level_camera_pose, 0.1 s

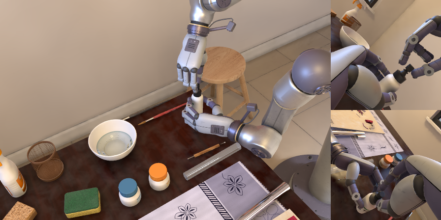R 38 730 820, 0 100 0, -45 0 -89, 3, tips 17 33 137, 24 69 138, 5 36 99, -11 31 89. L 43 797 813, -29 11 95, 96 7 28, 30, tips 17 -27 136, 25 -75 137, 6 -74 138, -14 -73 133. Camera 901, -5 71 70, 100 7 0
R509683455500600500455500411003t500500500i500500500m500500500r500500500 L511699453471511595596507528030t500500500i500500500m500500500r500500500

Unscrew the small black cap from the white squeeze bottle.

R510682455500600500455500411003t500501499i500499500 L511699453471511595596507528016t501469490i499516495m500513495r500505498
